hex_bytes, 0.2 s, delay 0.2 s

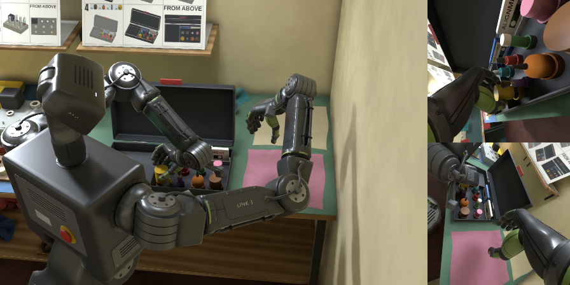R 107 936 1178, 0 100 1, -74 0 67, 59, tips 15 10 124, 21 84 125, 4 84 125, -12 85 122, -28 87 109. L -200 1069 1176, -67 75 0, 3 3 -100, 35, tips 14 -23 124, 21 -73 125, 4 -73 125, -13 -68 122, -28 -70 109. Base. Camera 1953, -2 63 77, 100 4 0

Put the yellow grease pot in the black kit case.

800800800800800800622800800800800800800800800800800800800800800800818804816800800800CB8800800800800800800800800800800800800800800800800800800
